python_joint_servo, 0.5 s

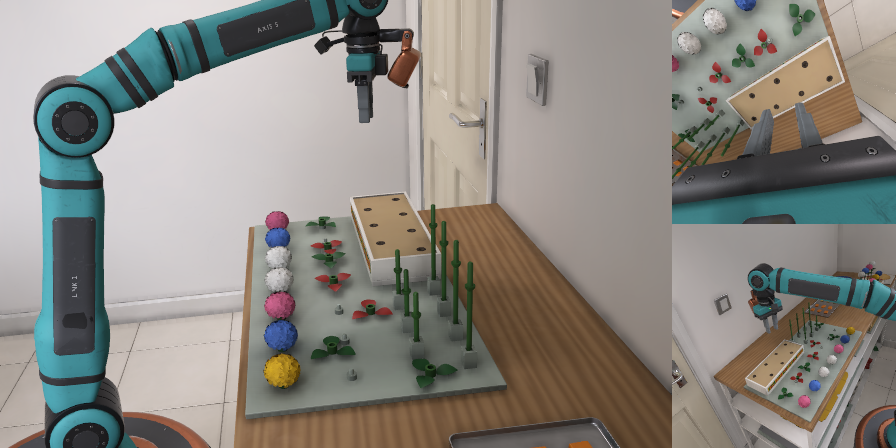R joints -20 5 74 0 101 34, 655 220 288, 0 0 -100, 23 97 0, 30. Camera 572 -1054 595, 1 92 -39, 100 -3 -7
arm.servo_j([-0.355, 0.093, 1.290, 0.002, 1.758, 0.591])
arm.gripper.move(0.030)

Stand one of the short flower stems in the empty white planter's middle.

arm.servo_j([-0.167, 0.043, 1.389, 0.004, 1.704, 0.788])
